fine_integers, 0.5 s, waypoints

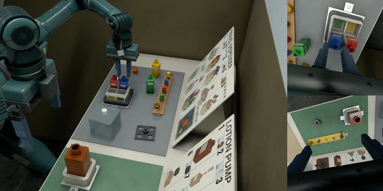R 371 -189 318, 0 0 -100, 0 100 0, 110. L 394 313 112, 0 0 -100, -100 -1 0, 28. Base. Camera 681 -582 743, -18 76 -62, 97 23 1
37128,-18887,31779,-1,31411,11,11000,39405,31338,11184,-22242,22125,-1,2784,0,0,0

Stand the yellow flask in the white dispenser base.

37129,-18879,31780,-2,31410,9,11000,44277,40278,12479,-20846,23522,66,2784,-20,20,2
